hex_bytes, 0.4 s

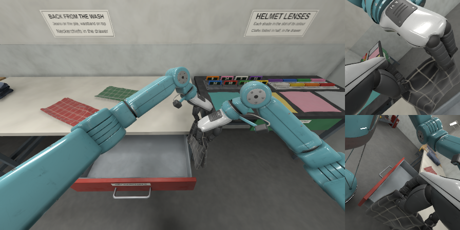R 121 374 268, 0 100 -1, -100 0 0, 0, tips 16 42 122, 22 56 124, 4 58 124. L 121 375 372, 0 100 -1, -100 0 0, 0, tips 14 -43 123, 17 -56 125, 4 -55 123. Base. Head 0 42. Camera 1338, 0 67 74, 100 0 0

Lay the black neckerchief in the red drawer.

7F68019C8800800800FFF8008008008008008008008008007F88009C3800800800FFF800800800800800800800800800800800800800800
